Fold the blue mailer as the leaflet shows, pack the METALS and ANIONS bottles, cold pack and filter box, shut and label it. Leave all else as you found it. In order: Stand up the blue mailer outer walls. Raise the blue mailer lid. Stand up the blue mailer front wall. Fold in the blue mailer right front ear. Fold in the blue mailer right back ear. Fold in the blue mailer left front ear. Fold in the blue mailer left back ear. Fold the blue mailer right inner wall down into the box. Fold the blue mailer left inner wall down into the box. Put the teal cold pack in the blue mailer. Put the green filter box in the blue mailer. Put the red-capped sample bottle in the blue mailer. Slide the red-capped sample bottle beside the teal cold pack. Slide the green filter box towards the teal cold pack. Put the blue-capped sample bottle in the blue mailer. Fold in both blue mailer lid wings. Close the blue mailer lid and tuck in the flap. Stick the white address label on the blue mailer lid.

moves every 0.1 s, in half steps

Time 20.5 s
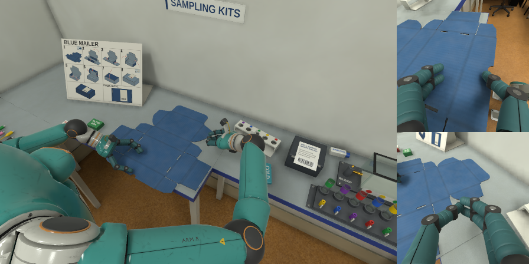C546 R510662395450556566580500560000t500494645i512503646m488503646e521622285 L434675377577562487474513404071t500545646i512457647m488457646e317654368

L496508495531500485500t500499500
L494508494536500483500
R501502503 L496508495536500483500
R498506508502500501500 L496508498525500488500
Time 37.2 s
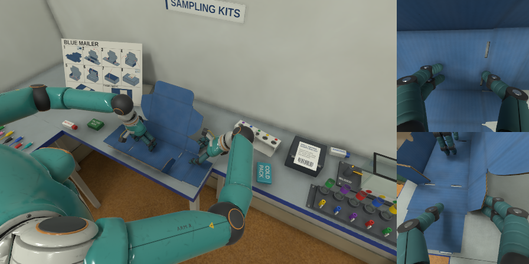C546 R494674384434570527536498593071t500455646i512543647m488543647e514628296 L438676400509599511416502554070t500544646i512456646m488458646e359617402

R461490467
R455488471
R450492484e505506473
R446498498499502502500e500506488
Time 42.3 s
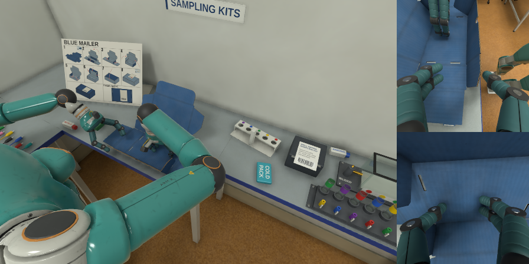C546 R461677389505599513412498547059t500461645i512537646m488538646e503617322 L411669395565570470453505412074t500546646i512455647m488455646e304630385

R501518498 L504536497486488501500
R501520498i500501501 L502518501493492501500
hold
L502502501
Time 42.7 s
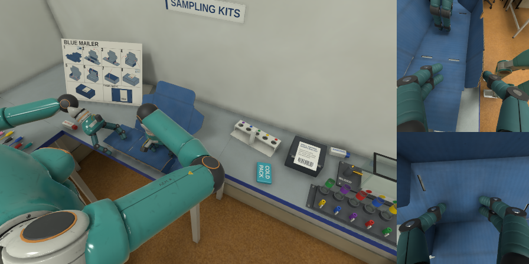C546 R460677389505599513412499547060t500460645i512537645m488538646e503617322 L411672395566569470458500409074t500546646i512455647m488455646e304633383

Ri500502502 L502500501
hold
Rt500502501
Ri500503503 L502498505
hold
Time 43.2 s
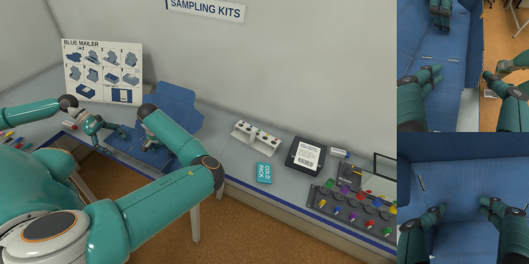C546 R460677389505599513412498547060t500460645i512536646m488538646e503617322 L411672395566569470458500409074t500546646i512455647m488455646e304633384

hold
Rt500503500i500504502
hold
Ri500505502
L503500506
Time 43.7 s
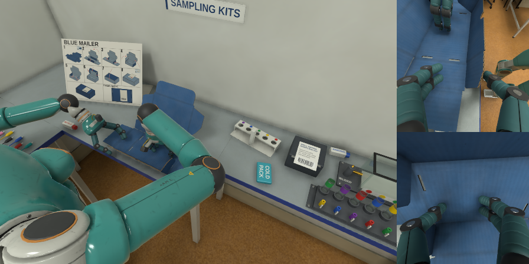C546 R461677389505599513412498547059t500460646i512537646m488538646e503617322 L411672395566569470458500409074t500546646i512455647m488455646e304633384

Rt500503500 L506502510
R501520498i500505502 L512502520
L518498533
Rt500503500 L527492538
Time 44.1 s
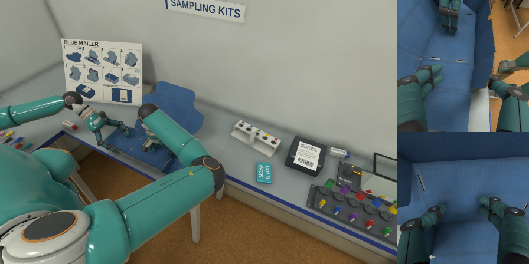C546 R461677389505599513412498547059t500461646i512537647m488538646e504617322 L414672399566569470458501409074t500546646i512455647m488455646e308633386

Ri500506502 L534488537500502500500
L545490529500504500500
L554492518500508500500
Rt500504500 L560498503500514500500t500498500
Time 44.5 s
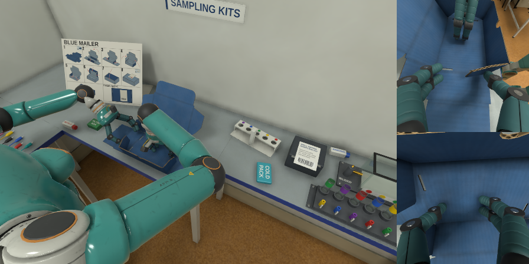C546 R461677389505599513412498547059t500461646i512537647m488538646e504617322 L423670405565569467454501411076t500548646i512455647m488455646e319633391

L563506489502518501500
L561510476502520501500t500497500
Ri500507501 L552512467499520502500
L541510468499516502500
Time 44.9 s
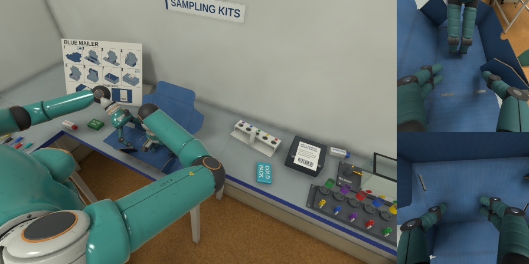C546 R461677389505599513412498547059t500462645i512538646m488538646e504617322 L436671399558569457440500420073t500545645i512455647m488455646e333635394

L530508471500510500500
Ri500506502 L518504480
L507502492500502500500t500501500
Rt500502500 L491498509500498500500
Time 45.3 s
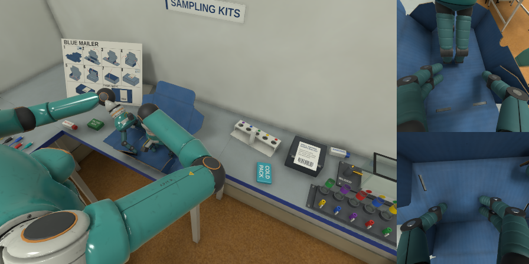C546 R461677389505599513412498547059t500462645i512538646m488538646e504617322 L439672395556570455437501422073t500545645i512455647m488455646e338636394

L473494524500492500500t500502500
L454492539500486500500
L438490546500482500500
L428488552500484500500
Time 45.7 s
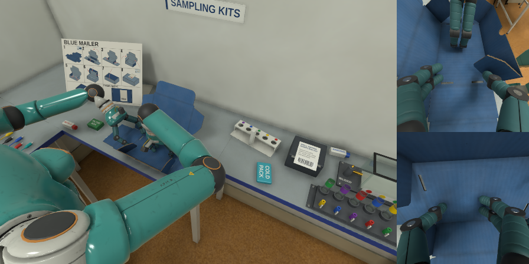C546 R461677389505599513412498547059t500461645i512538646m488538646e504617322 L428670404561570462446501416074t500546645i512455647m488455646e328634393

L422486555500488500500
Ri500507502 L427486563501494498500
L439486574501502498500
L466496579501508498500
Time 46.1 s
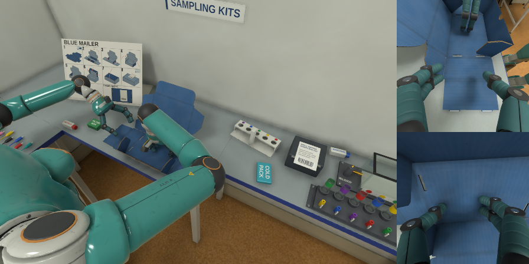C546 R461677389505599513412498547059t500461645i512537646m488538646e504617322 L414666418562569464448502415075t500546645i512455647m488455646e318630393

L498510583500510500500
L523520567500512500500
L537526541502510501500
L539526508501506503500
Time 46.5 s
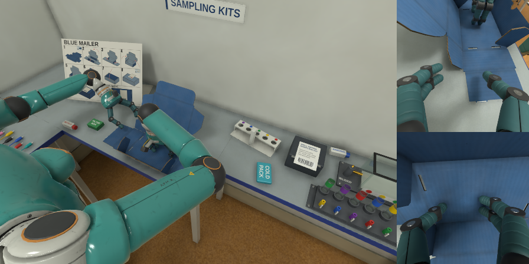C546 R461677389505599513412498547059t500461645i512538647m488538646e504617322 L419670430560569459442503419075t500546645i512455647m488455646e333627398

Rt500502500 L535522478
L522512460e487512491
L504502452e463510489
L494494449
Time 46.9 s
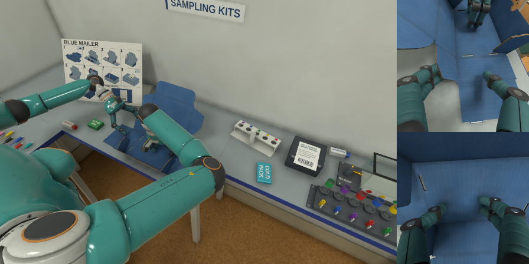C546 R461677389505599513412498547059t500461645i512537647m488538646e504617322 L422672421559570459441502419075t500546645i512454647m488455646e332629397

L495490447
L505488450i500502500
L517494452
Ri500508501 L531500456499498497500i500503500
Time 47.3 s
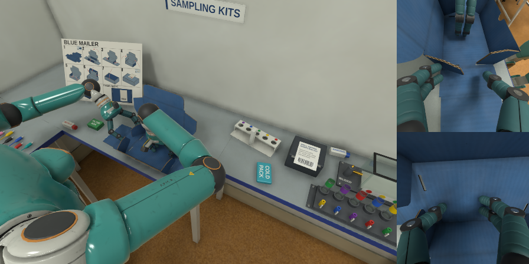C546 R461677389505599513412498547059t500461645i512537647m488538646e504617322 L423670410559570460442502418075t500546645i512453647m488455646e325631394

L543506460499492497500i500503500
L552512467498488499500i500504500
Rt500501501i500508502 L555514478500484500500
L552512485500482500500
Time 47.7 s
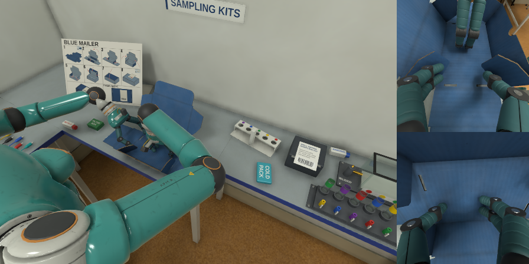C546 R461677389505599513412498547059t500462646i512538646m488538646e504617322 L434672403564569466451503413073t500547645i512457646m488455646e328635393

L541508493500486500500i500499500
Rt500501500 L523506499500492500500i500498500
L504504505
L481498510500502500500
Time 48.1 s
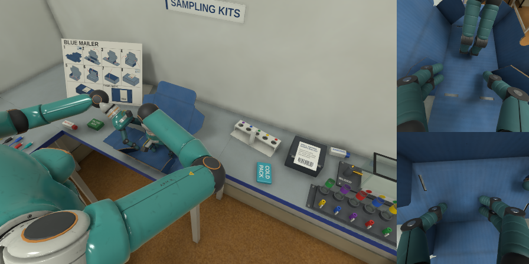C546 R461677389505599513412498547059t500462646i512538647m488538646e504617322 L438673402565569470456503410073t500547645i512456646m488456646e331637392

L458490518500508500500m500498501
L440486526
L430484532497500501500
L434486532497494501500m500501500
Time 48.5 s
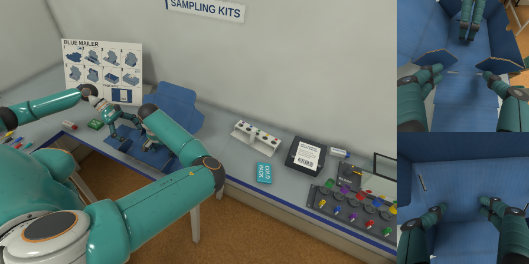C546 R461677389505599513412498547059t500462646i512538647m488538646e504617322 L426670407564569468453502412075t500547645i512456646m488454647e322634392

Rt500501500 L451490528497492501500
L470494518497494501500
Rt500501500 L488498509
Rt500501500i500509502
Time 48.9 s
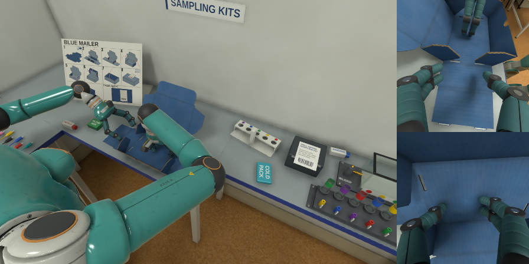C546 R461677389505599513412498547059t500461645i512538647m488538646e504617322 L419668411566569469457501410074t500547645i512455646m488455647e316632391

Rt500501500
Rt500501500
Rt500500501
Rt500500501
Rt500500501 L500506500
Rt500500499
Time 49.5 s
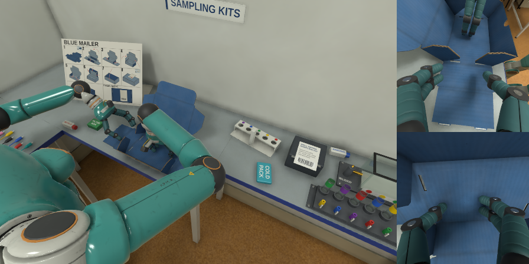C546 R461677389505599513412498547059t500461646i512537647m488538646e504617322 L419668411565569469457501410074t500547645i512455646m488455647e316632391

Ri500509501
hold
hold
Rt500500501i500510502 L501504503t500504500i500495500m500496500
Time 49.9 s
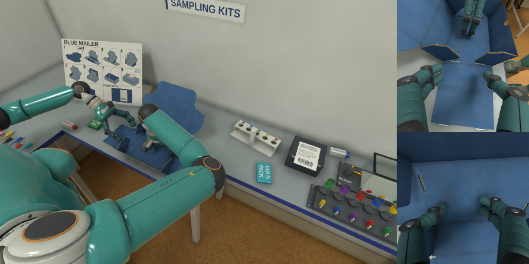C546 R461677389504599513412497547059t500461645i512537646m488538646e504617322 L419668411565569469457501410074t500547645i512455646m488455647e316632391

L500506504497500496500t500512500i500487500m500487500
L498510504498500492500t500521500i500479500m500480500
L498512504498500487500t500525499i500479500m500479500
L499514502498500487500t500523496i500477495m500477495
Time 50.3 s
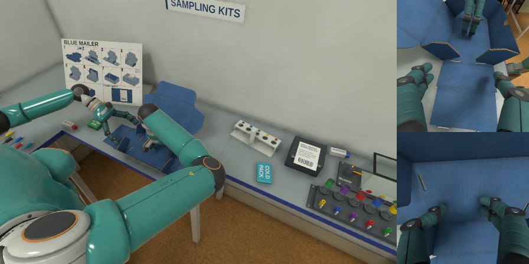C546 R461677389505599513412498547059t500461645i512538646m488538646e504617322 L419670411569565468457502410115t500567646i512435647m488435647e316634389

L499514502498500487500t500524489i500473488m500473488
L498514504498500487500t500525484i500470483m500470483
L499514502498500487500t500521484i500476486m500477485
L503514499497500489500t500512490
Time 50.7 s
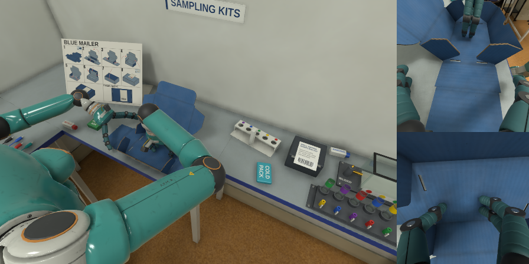C546 R461677389505599513412498547059t500461645i512538646m488538646e504617322 L419673411576556467457505410126t500599629i512400630m488401631e315638385

L508514498497500489500t500506494
L521514491e510510494
L531512485499500497500t500501499e516506500
L537510482
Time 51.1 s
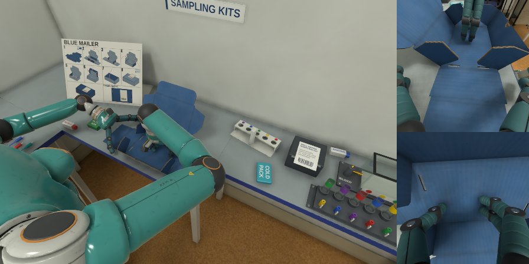C546 R461677389505599513412498547059t500461645i512538646m488538646e504617322 L424675409578553467457506410126t500602626i512397629m488401631e317641384

L537512482
L536508483
L531504485
L525502488
